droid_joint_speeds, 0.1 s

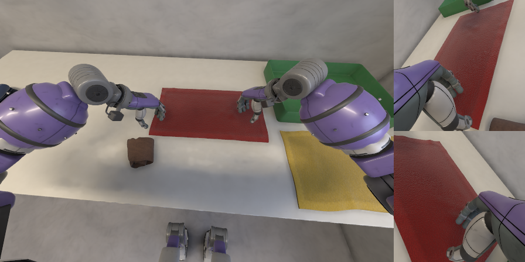R joints 65 43 -41 111 50 -80 15, 503 -150 74, -10 -7 -99, 85 52 -12, 46, tips 15 16 124, 21 77 125, 4 77 126, -13 77 121. L joints 53 57 -33 121 61 -71 3, 445 191 71, -7 5 -100, -74 67 8, 45, tips 15 -17 124, 21 -77 125, 4 -77 125, -13 -78 121. Torso joints 417. Base. Head 5 58. Camera 160 6 483, 53 5 -85, 9 -100 0

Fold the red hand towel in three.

[0.23, -0.37, -0.14, -0.39, 0.11, 0.09, -0.38, 0.52, 0.000, 0.000, 0.000, 0.000, 0.000, 0.000, 0.000, 0.000, 0.000, 0.000, 0.000, 0.000, 0.02, 0.06, 0.00, -0.13, 0.52, 0.17, -0.85, 0.53, 0.000, 0.000, 0.000, 0.000, 0.000, 0.000, 0.000, 0.000, 0.000, 0.000, 0.000, 0.000, 0.000, 0.000, 0.000, 0.00, 0.00, 0.00]
